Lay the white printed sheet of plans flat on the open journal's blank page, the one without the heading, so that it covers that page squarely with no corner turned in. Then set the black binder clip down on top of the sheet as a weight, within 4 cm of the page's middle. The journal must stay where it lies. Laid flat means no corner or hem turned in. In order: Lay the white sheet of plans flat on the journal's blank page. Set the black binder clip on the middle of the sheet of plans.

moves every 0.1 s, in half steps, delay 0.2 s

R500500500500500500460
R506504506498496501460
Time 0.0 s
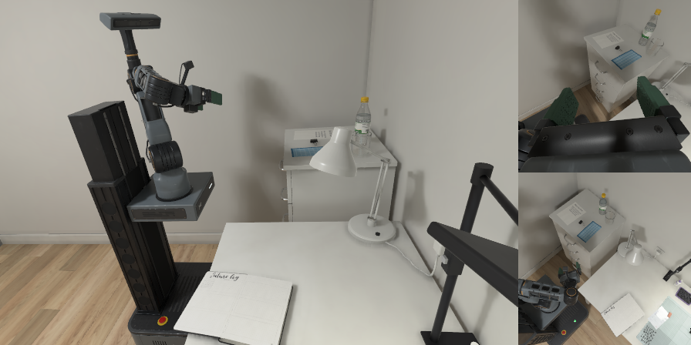C526 R452549497563538567577475442094e380529537

R517510516494490500460
R532518528487484500500
R544526539482480502460
R553532550477478499460
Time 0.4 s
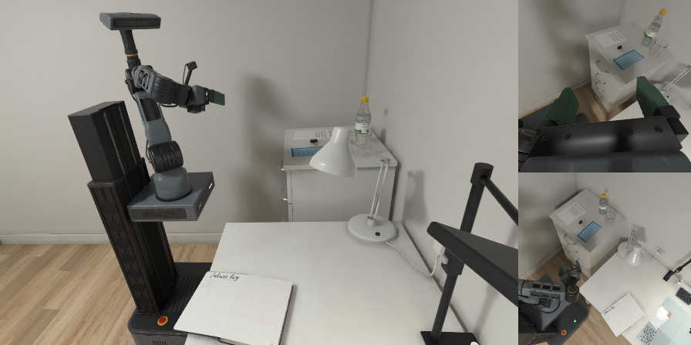C526 R457552501557543570582472451079e378529533

R562538558475478495500
R566540565476482491500
R568540571479486488500
R567540573481490485500
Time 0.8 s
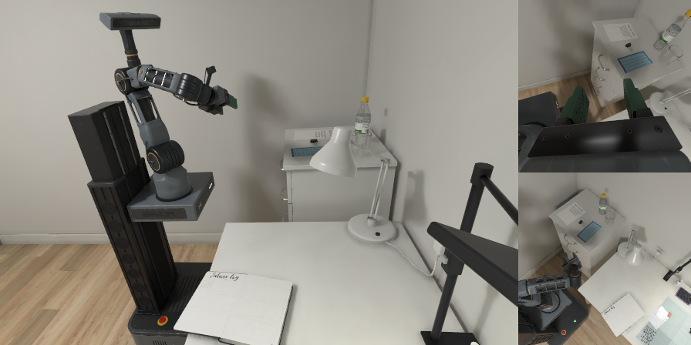C526 R469559512548553570587463468048e375527523

R567540573484494484500
R565538574486498481500
R563538575488500481500
R562538577488500481500
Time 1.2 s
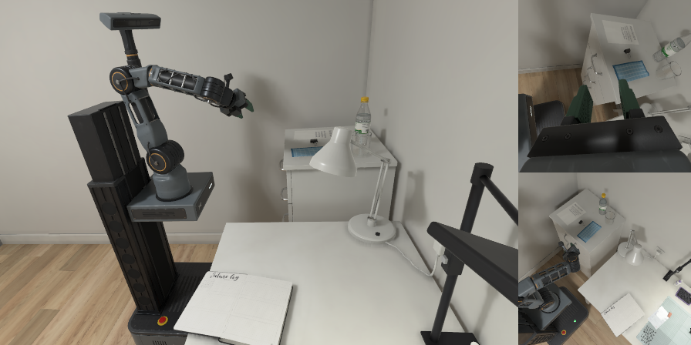C526 R486568530552556565583448479044e378525514

R562538577488502481500
R564536578490504480500
R564536578490506480500
R562536577488506483500
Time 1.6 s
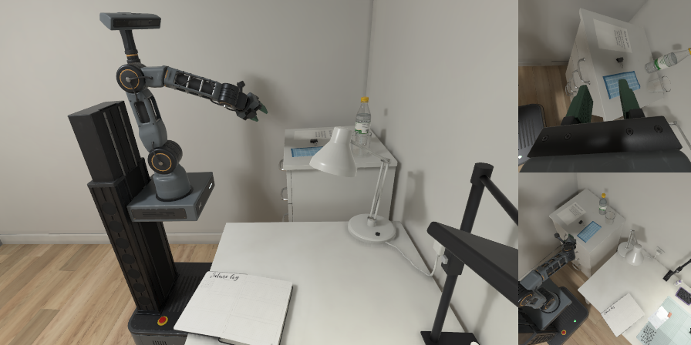C526 R498575545559554560576437483044e389523509

R562536577486508483500
R564534576486510483500
R564534576485512486500
R563532575484514488500
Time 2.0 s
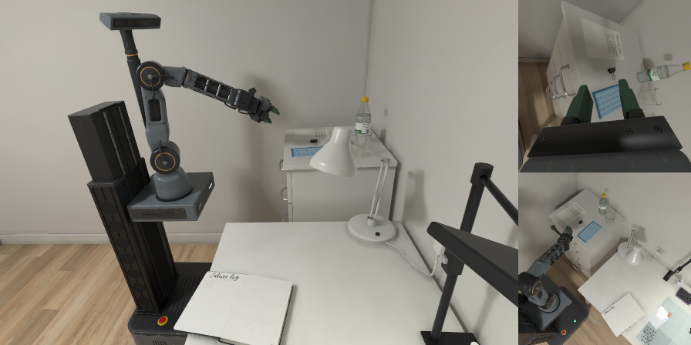C526 R512583562568552552566426486044e404524513

R564530576482514489500
R560528571481514491500
R555524562481512493500
R551520557482512497500
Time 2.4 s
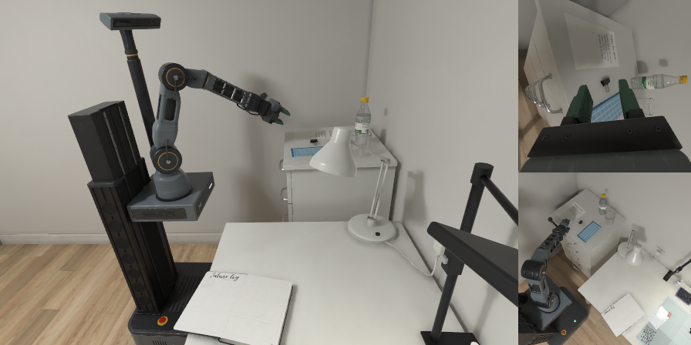C526 R525590578577552537559420490044e420528523

R555520562481512500500
R562524571479512498500
R559526569477510501500
R553524561478508503500
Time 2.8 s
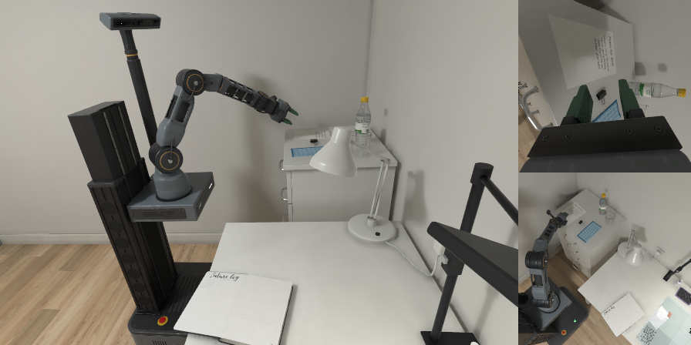C526 R537595592580556523558418497044e433538536

R542518548482506503500
R532514536487504504500
R523508526492502502500
R516506518494502502500
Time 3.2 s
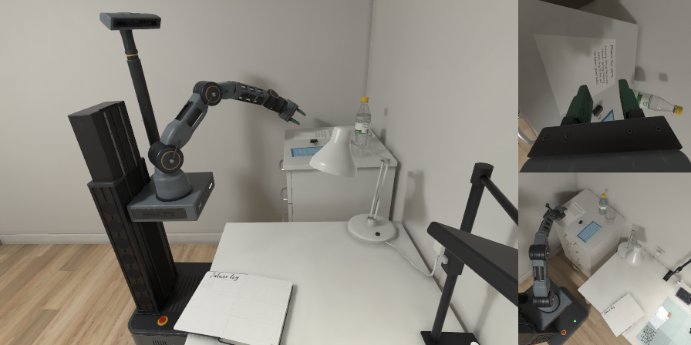C526 R547599603579561511561421505044e443551547

R509504510
hold
hold
hold
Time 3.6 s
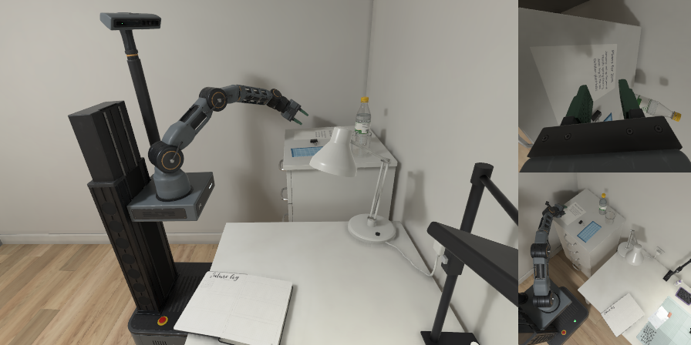C526 R549600605578562508561421507044e445556550

R510518497
R519534494
R525544492500498500500
R522542491
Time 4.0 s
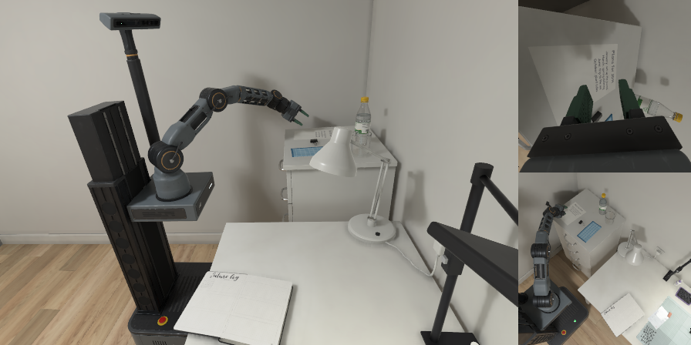C526 R551604605578562509561421507044e447558550

R517536493
R513528496
R508514498
R504506499
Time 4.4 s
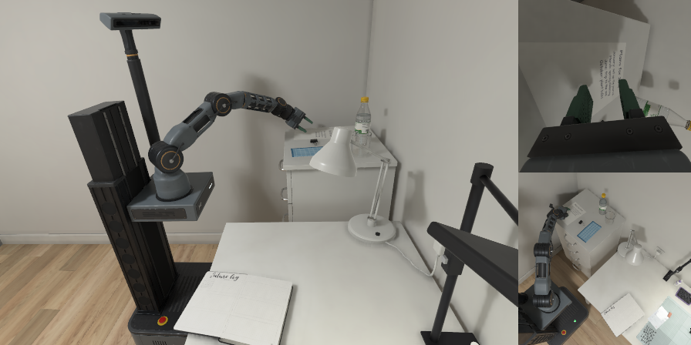C526 R555612603578562509561421507044e450562550

R500500500
hold
hold
R500502500
R500506500
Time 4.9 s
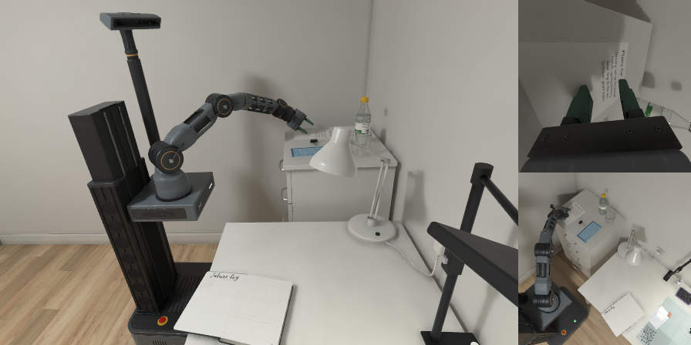C526 R556612603578562509561421507044e450563551

R500506500
R499506498
R499506498
R500506500
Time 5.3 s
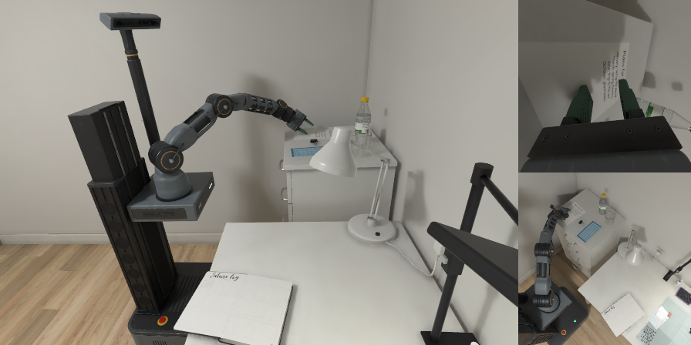C526 R556614603578562509561421507044e450563551

R500508500
R500508500
R500500500
hold
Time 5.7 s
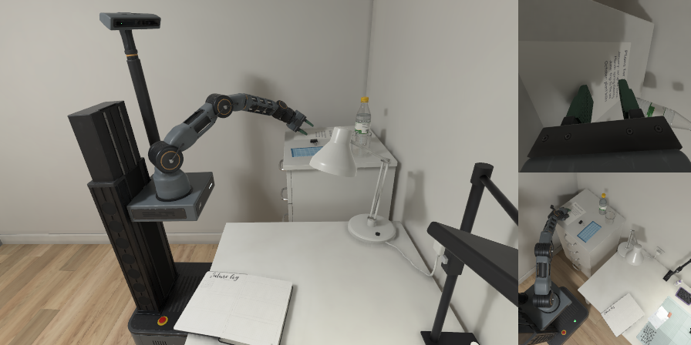C526 R555614603578561510561421507043e450563551

hold
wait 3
R488502502
R470502503500498500500
R449500505500496500500
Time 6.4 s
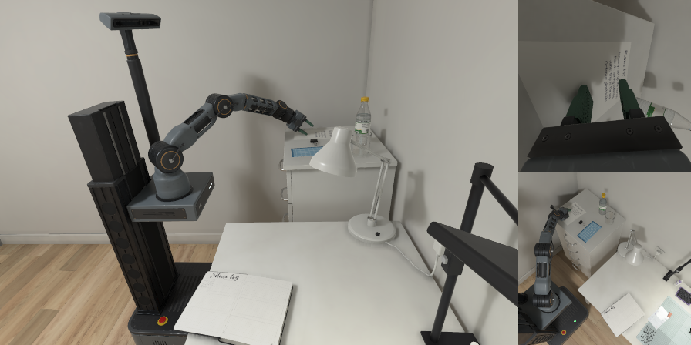C526 R555614603578562509561421507043e450563551

R435500506500496500500
R431500507500496500500
R435500506500496500500
R447500506
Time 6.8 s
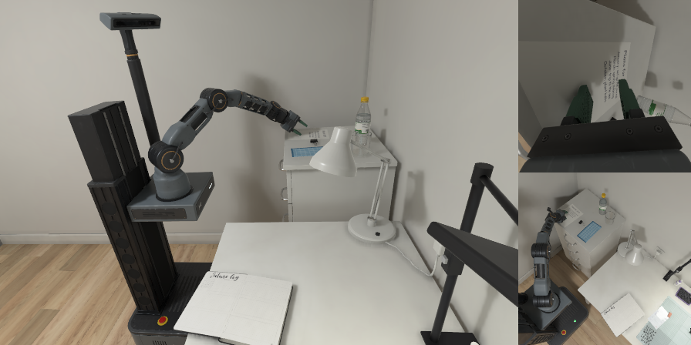C526 R544614605578561512561421509043e442553549

R463500503498498501500
R480500502
R494500500
R500502500501500502500
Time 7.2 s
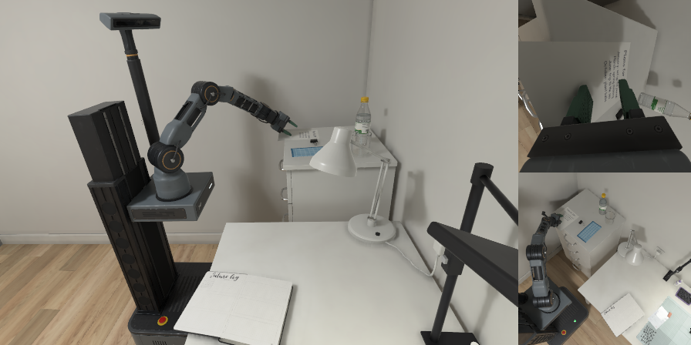C526 R533614606578561513560421510044e438548549

hold
hold
R494484500
R485472498499500498500
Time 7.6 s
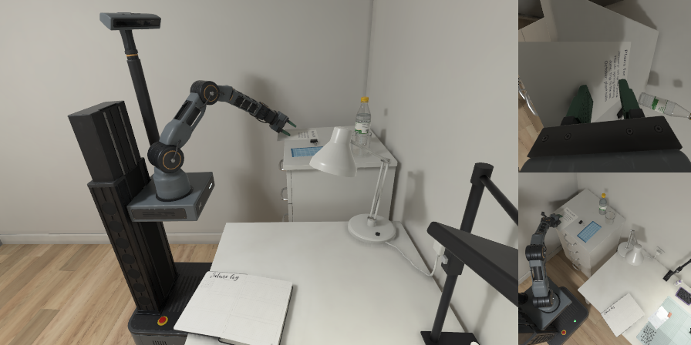C526 R533614606578562513561421510044e438548549

R465474494500498494500
R445486492501498491500
R431494488503498489500
R424498486502498487500
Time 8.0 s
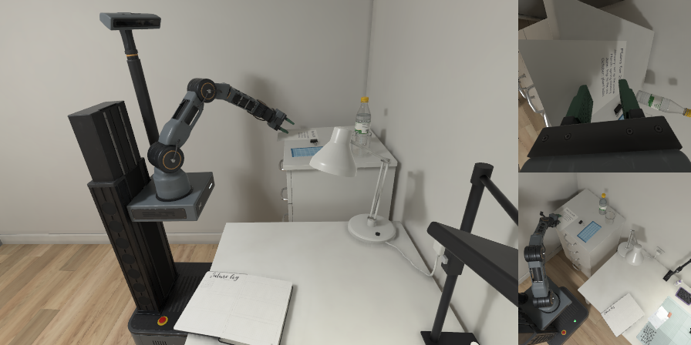C526 R526610605580559514558419511044e432543546

R431502488503498489500
R445508490503498491500
R464526492
R480544496499500498500
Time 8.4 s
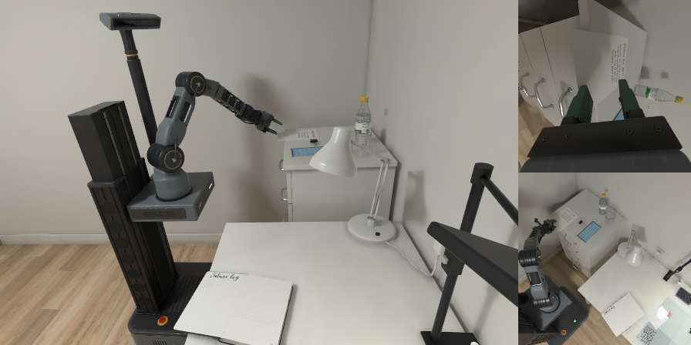C526 R513610603584552516551414510044e424536543

R497550499499500498500
R510546499
R530526497
R545510496
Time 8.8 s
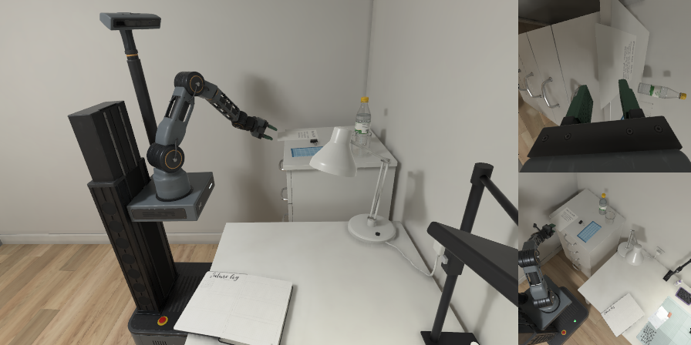C526 R510620602585550517549413510044e426539546

R545502496
R535500497
R518500498
R506500500
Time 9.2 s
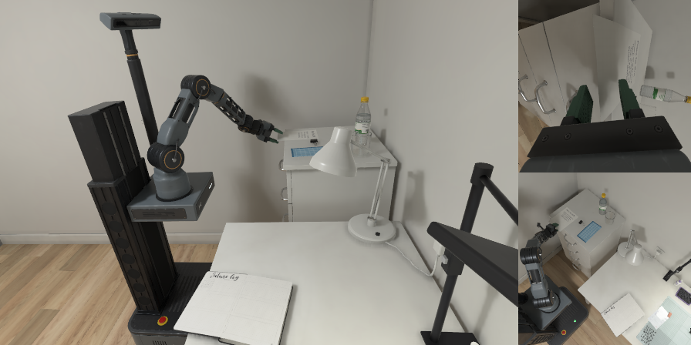C526 R519621601585550517549413510044e431543547

hold
hold
R503494497500502500460
R505490494500504500460
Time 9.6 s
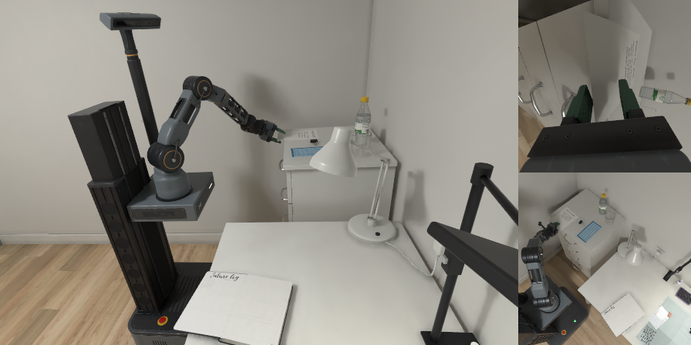C526 R519621601585550517549413510044e432543547

R505486494500502500460
R501482497
R500482500500500500464
R500486500
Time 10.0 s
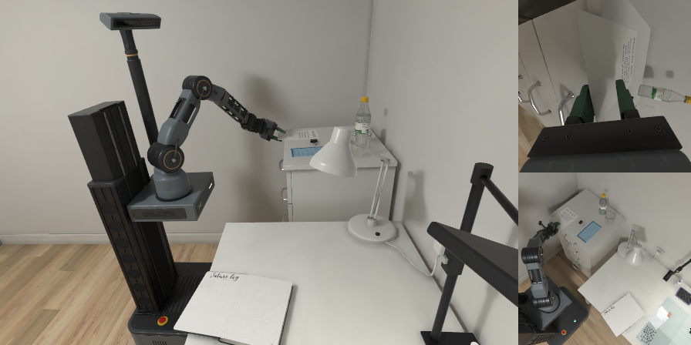C526 R520618600585550516549413509027e431542546

R500492500
R500496500
hold
hold
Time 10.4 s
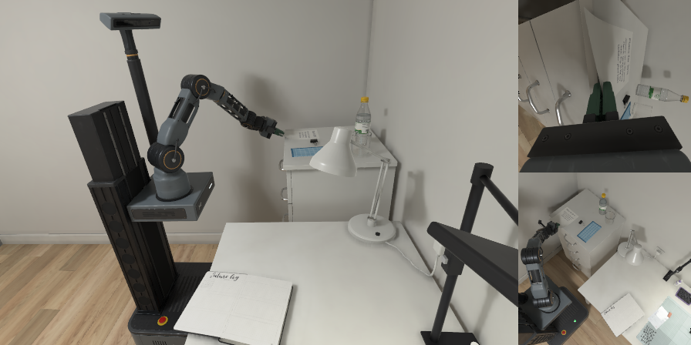C526 R520616600585550515549413509002e430541545

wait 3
R493476490500506500500
R486452481500512500500
R476424472501516497500
R470410465501518497500
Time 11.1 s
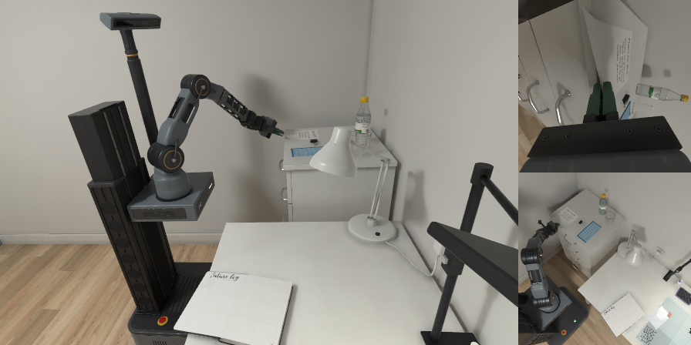C526 R519613599586550513549413507002e428538543

R469402460502520499500
R469404453500518500500
R470408444500518500500
R468414432501520502500
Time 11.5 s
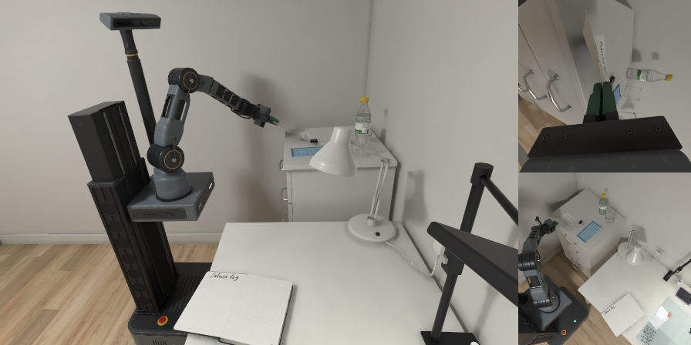C526 R513594591587549502549413500002e417530534

R470428417499520504500
R473442408500522506500
R475452399500524506500
R475462393499524504500
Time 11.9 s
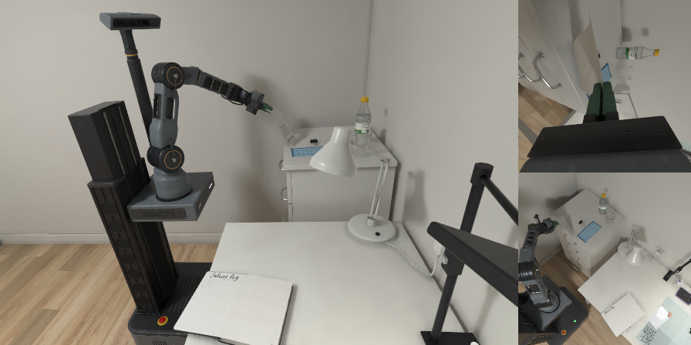C526 R506577576586550491550414493002e406525522

R477472388499524504500
R481480385501526504500
R483490384501526504500
R482494382499528504500
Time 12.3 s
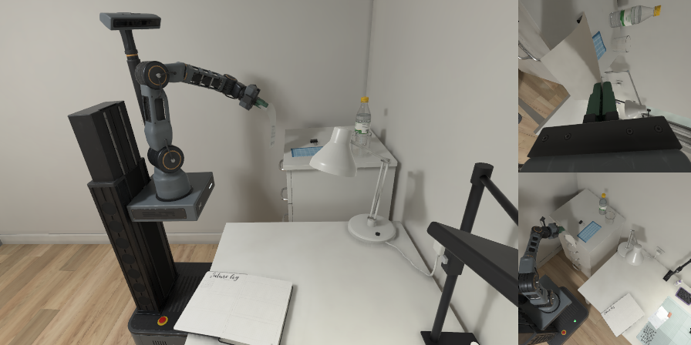C526 R500569550580554475551416482002e396523511

R480500383499528504500
R481504385501528504500
R481510385501528502500
R480512383500530500500
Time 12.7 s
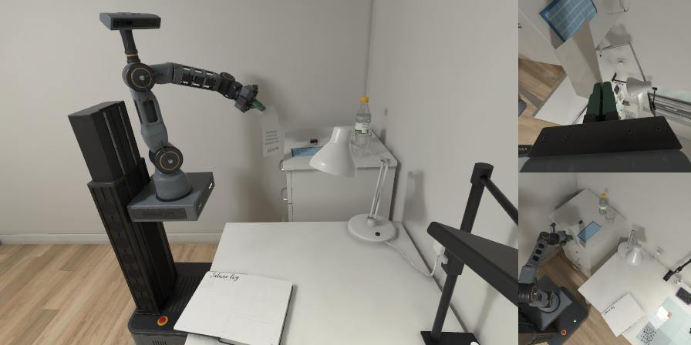C526 R496569528574556462550417474002e387524505

R477516386500530500500
R475520386499530503500
R475522386499530503500
R475524386501530502500
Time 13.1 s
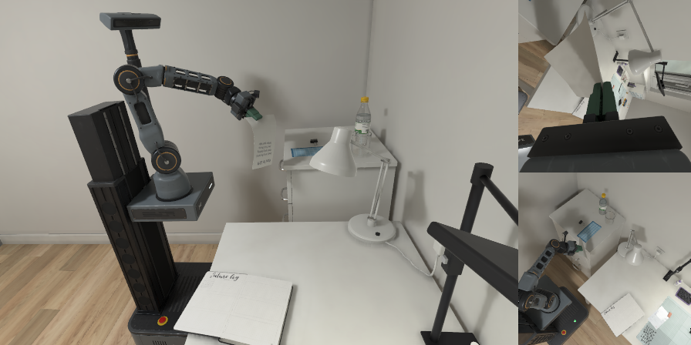C526 R490573500562557446543418462002e380525506

R474524389500530500500
R474526389500530500500
R474528391501528502500
R476530388501528502500
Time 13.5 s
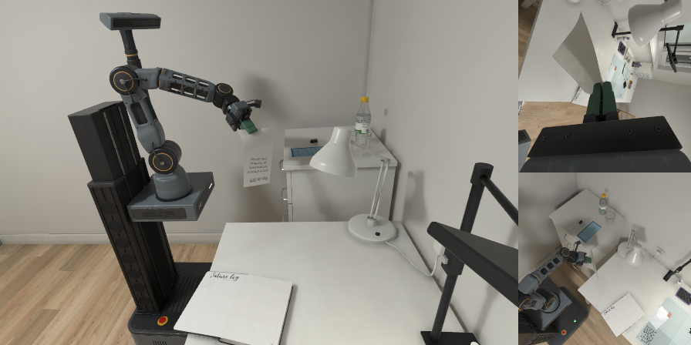C526 R484578477549558435534419453002e380525510

R478530390501528502500
R482530388501528502500
R486530389500526500500
R490530388500524500500
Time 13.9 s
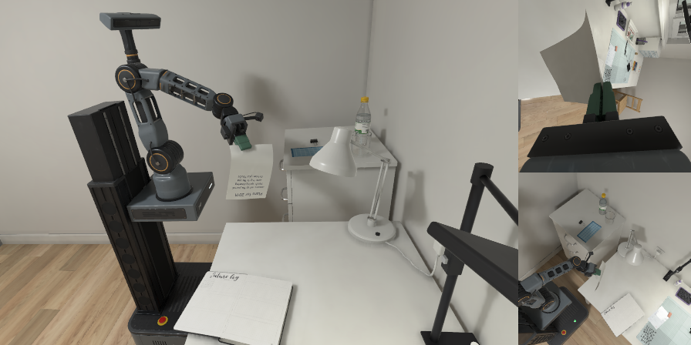C526 R479585453534560427525420446002e388523512

R495530389500522500500
R499530389500522500500
R503532390500520500500
R510532390500518500500
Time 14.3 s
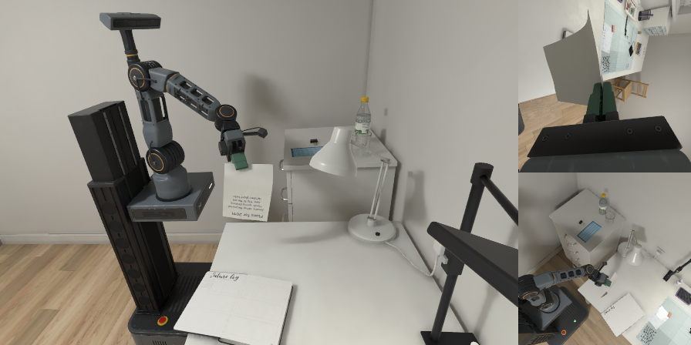C526 R478591429521560423516420442002e403524506

R514530391497516499500
R519530392496514499500
R521530393494514500500
R524530394494514500500
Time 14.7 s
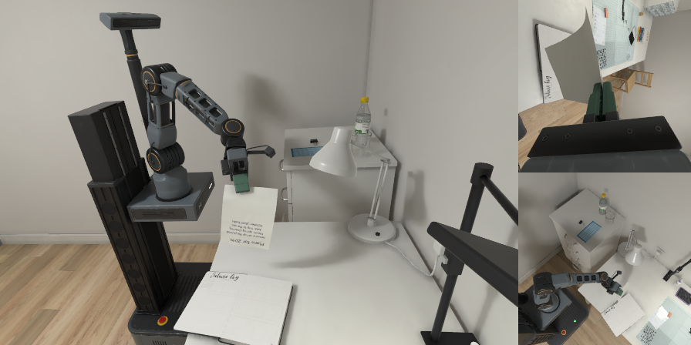C526 R480597409512560421509420441002e417528492

R524528396491514499500
R525528400489512499500
R523524411489510499500
R517520428491510499500
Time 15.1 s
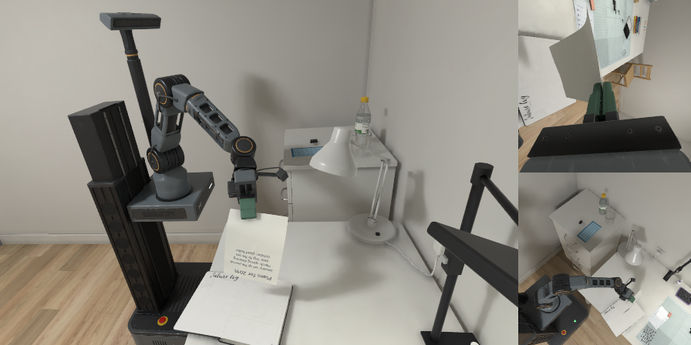C526 R485603386503556417503417444002e430539477

R513514448491508499500
R511512461493506498500
R505506477
hold
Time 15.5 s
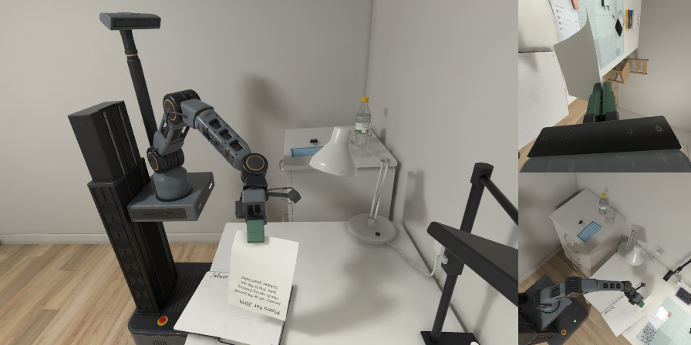C526 R488606372498551414499414449002e436548469

hold
hold
hold
hold
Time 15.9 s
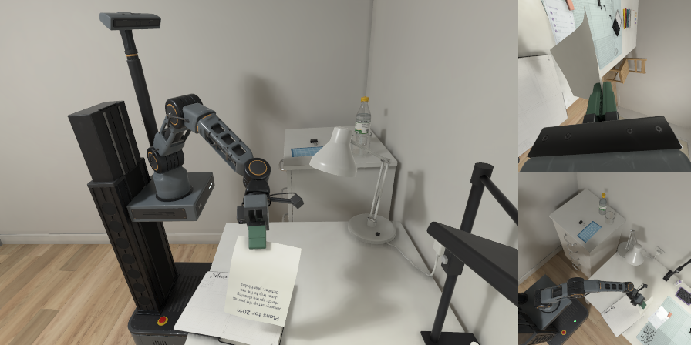C526 R489607370498550414498414450002e436549469

hold
hold
hold
hold
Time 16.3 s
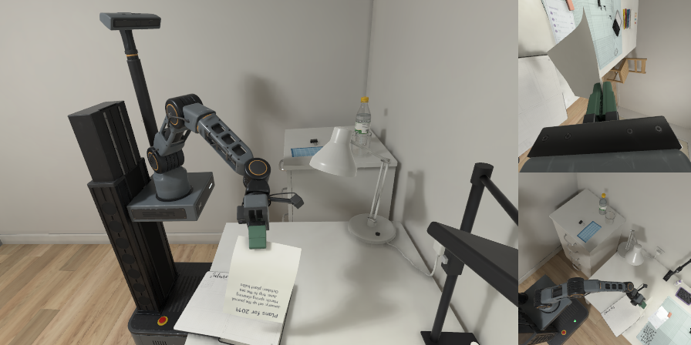C526 R489607370498550414498414450002e436549469

hold
hold
hold
hold
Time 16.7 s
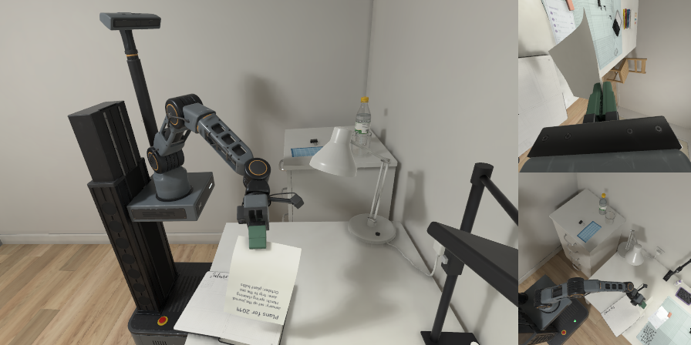C526 R489607370498550414498414450002e436549469

R493514479
R487530460
R484538450500498500500
R485538459
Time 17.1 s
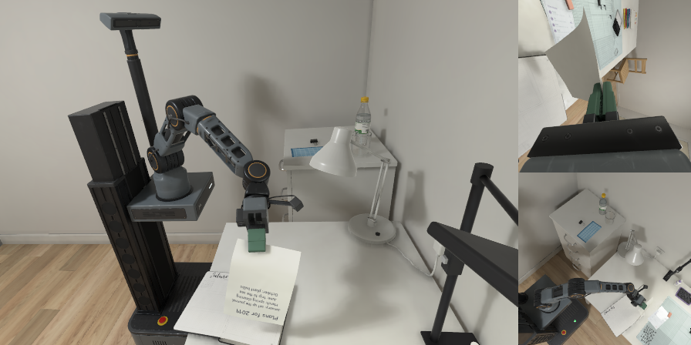C526 R487610366498551414498414449002e436551466

R490534487
R494534521
R498534555
R500538575
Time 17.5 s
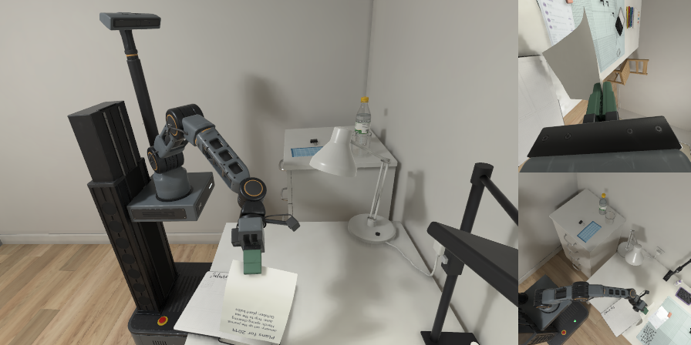C526 R485619365499550414499414450002e437555463

R500546580
R499554578
R499564571
R500568567
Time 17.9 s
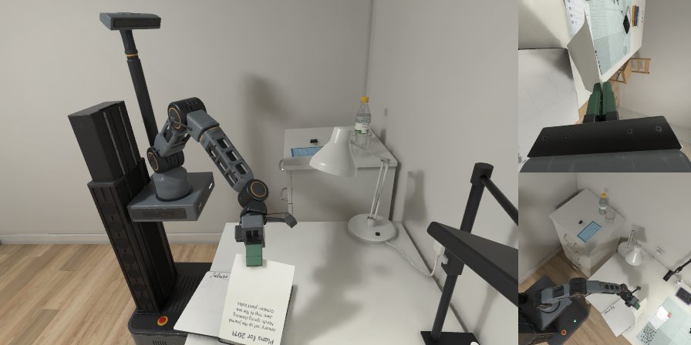C526 R485629381499550414499413450002e439551468

R500574561
R500580554500500500500
R500582548
R499580544
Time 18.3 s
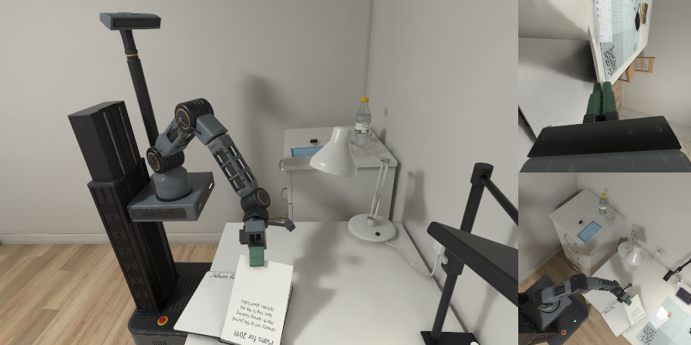C526 R485644393499550414499413450002e444555470

R499570538
R499560530
R500544521
R500530515
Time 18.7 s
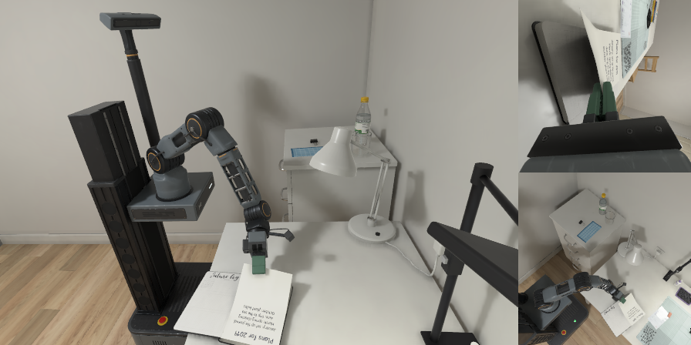C526 R486660401499550414499413450002e451563470

R499516509
hold
hold
hold
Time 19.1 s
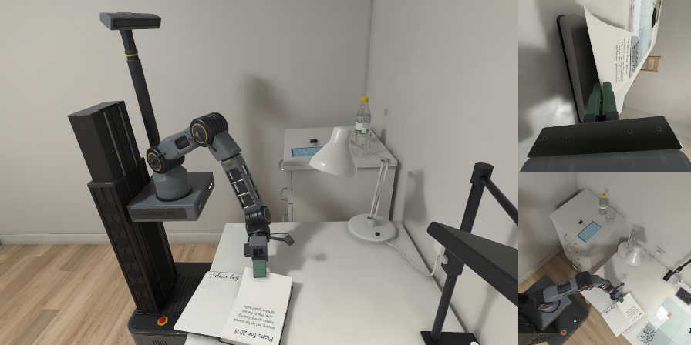C526 R485663403499550414499414450002e452565470

R502500499500500500514
hold
R500500500
hold
hold
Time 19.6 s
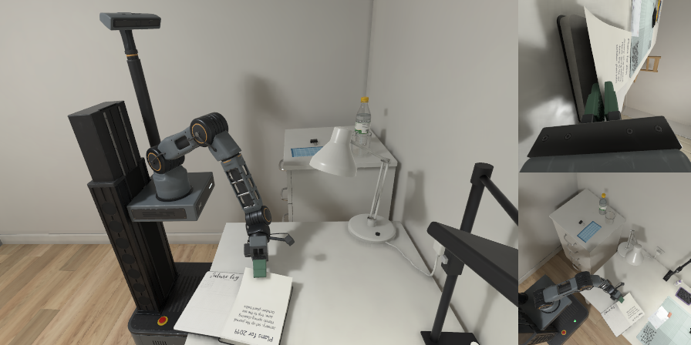C526 R486663403499550414499414450016e452566470

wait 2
R501502504
R502502508
R503504510
R503502510
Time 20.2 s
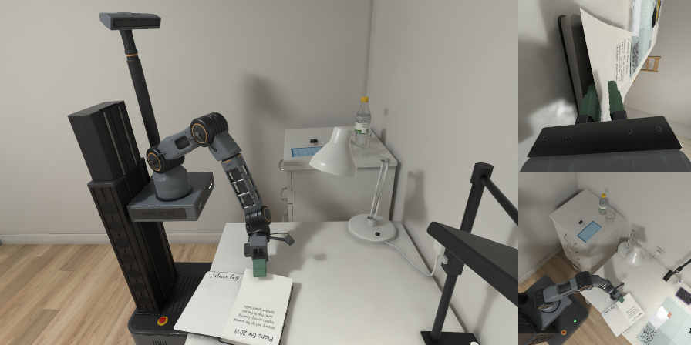C526 R486664404499550414499414450016e453566470

R501502510
R501502510
R503502510
R503500510
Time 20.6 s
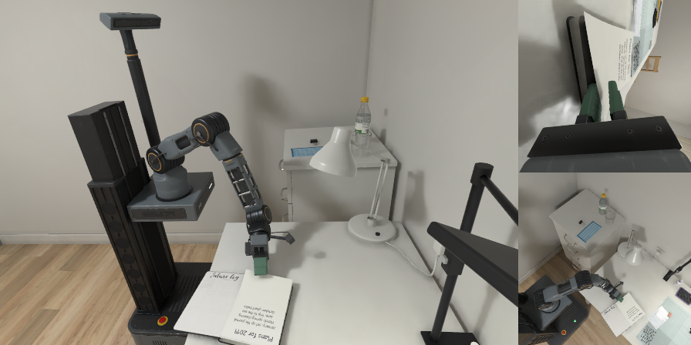C526 R486664406499550414499414450016e454566472

R503500510
R503500510
R502504508
R502506506
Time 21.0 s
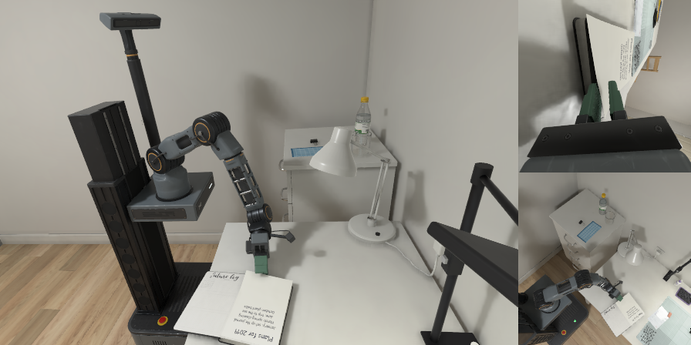C526 R487664408499550414499414450016e454566473

R501508504
R501508504
R502506506
R502504506
